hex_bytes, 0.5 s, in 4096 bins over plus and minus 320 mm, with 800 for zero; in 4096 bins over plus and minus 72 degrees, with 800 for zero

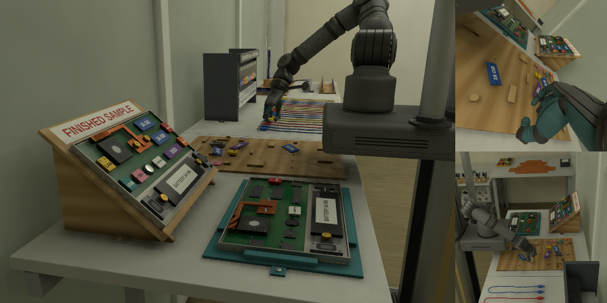R 149 294 1264, -3 100 0, -64 -2 -77, 16, tips 14 20 90, 14 59 91, 5 37 62. Base. Camera 1124, 0 30 95, 100 1 0

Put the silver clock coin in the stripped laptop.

7FB803803800804800CDC800800800800800800800800800A5F800800
